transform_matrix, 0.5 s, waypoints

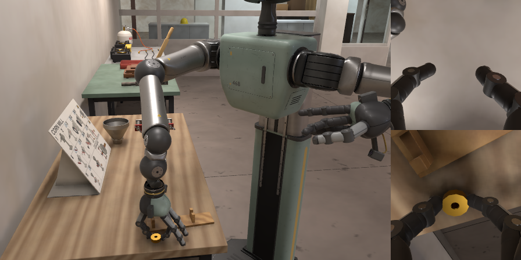R 566 19 22, 0 0 -100, -61 79 0, 25, tips 0 -24 144, 23 86 141, 0 19 146, -23 86 141. L 450 421 440, 72 -63 -29, 68 72 12, 46, tips 0 32 145, 23 -103 129, 0 -31 146, -23 -103 129. Base. Camera 1074 724 696, -64 -68 -36, -73 69 1
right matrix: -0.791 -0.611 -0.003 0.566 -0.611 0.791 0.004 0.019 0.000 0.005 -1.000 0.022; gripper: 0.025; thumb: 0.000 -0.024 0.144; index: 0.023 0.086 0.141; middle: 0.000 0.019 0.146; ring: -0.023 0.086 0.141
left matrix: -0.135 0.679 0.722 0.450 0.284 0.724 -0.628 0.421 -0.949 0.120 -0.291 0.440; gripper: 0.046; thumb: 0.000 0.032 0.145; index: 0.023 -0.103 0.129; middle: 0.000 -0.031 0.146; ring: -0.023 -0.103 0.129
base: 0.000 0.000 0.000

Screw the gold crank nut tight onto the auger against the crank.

right matrix: -0.791 -0.611 -0.003 0.565 -0.611 0.791 0.004 0.018 0.000 0.005 -1.000 0.067; gripper: 0.011; thumb: 0.000 -0.010 0.140; index: 0.023 0.079 0.145; middle: 0.000 -0.003 0.137; ring: -0.023 0.077 0.146
